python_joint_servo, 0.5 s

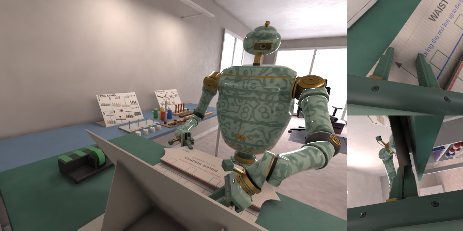R joints -18 27 -5 110 -69 45 -25, 382 -168 24, 63 78 0, -1 0 -100, 0. L joints 59 18 -47 58 -125 70 -67, 647 92 16, 29 -61 -74, -90 -43 0, 39. Torso joints 328. Base. Camera 1061 270 404, -75 -62 -25, -65 76 5
right.servo_j([-0.307, 0.477, -0.080, 1.927, -1.197, 0.782, -0.430])
right.gripper.move(0.000)
left.servo_j([1.029, 0.321, -0.815, 1.008, -2.173, 1.224, -1.170])
left.gripper.move(0.039)
torso.move(0.328)
base.move(0.000, 0.000, 0.000)

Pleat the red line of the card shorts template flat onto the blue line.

right.servo_j([-0.254, 0.448, -0.096, 1.843, -1.187, 0.819, -0.490])
left.servo_j([1.030, 0.317, -0.818, 0.998, -2.175, 1.225, -1.172])
